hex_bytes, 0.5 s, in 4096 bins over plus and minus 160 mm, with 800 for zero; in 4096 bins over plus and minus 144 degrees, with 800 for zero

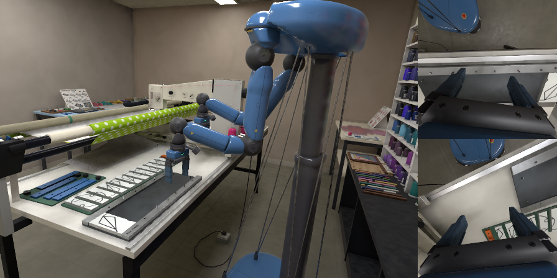R -27 370 1450, 0 100 0, -58 0 -82, 94. L -116 441 1032, 0 100 0, -58 0 -82, 94. Base. Camera 1422, 1 25 97, 100 -5 0

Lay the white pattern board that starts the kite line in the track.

8007FD8038008008000008017FC8018008008000008BC93A7F8
